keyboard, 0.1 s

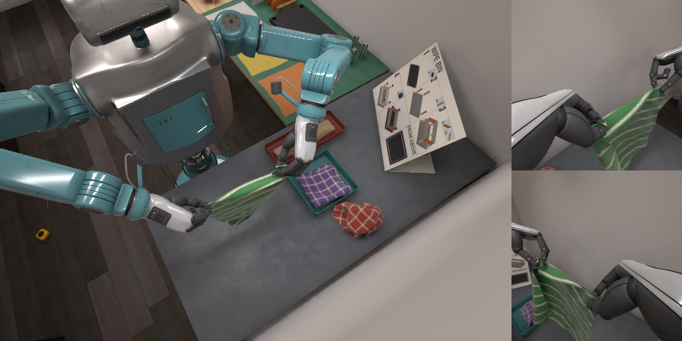R -147 614 207, 46 77 44, 69 0 -73, 0, tips 15 40 123, 17 54 124, 7 45 63. L 33 609 307, -51 85 -14, -27 0 96, 0, tips 16 -44 122, 20 -57 125, 4 -52 123. Base. Camera 1781, -4 90 44, 100 5 0

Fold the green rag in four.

R> r1
